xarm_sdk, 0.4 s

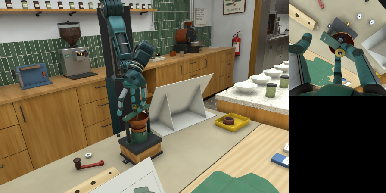R 493 61 1037, 2 -6 -100, -62 79 -6, 62, tips 0 -81 152, 18 10 159, -14 8 157. Base. Camera 1247 50 1334, -95 7 -32, 10 99 -8
arm.set_servo_cartesian([493.3, 61.5, 1036.6, -176.6, -1.2, -142.0])
arm.set_gripper_position(356)
arm.move_thumb(0.0, -81.2, 152.4)
arm.move_index(17.8, 10.3, 158.6)
arm.move_middle(-13.9, 8.1, 157.1)
base.move(0.0, 0.0, 0.0)

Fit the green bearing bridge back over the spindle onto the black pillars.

arm.set_servo_cartesian([496.3, 63.5, 1033.4, -172.3, -1.3, -141.3])
arm.set_gripper_position(270)
arm.move_index(5.6, 4.1, 153.9)
arm.move_middle(-2.9, 3.0, 152.4)
base.move(0.1, 0.0, 0.0)
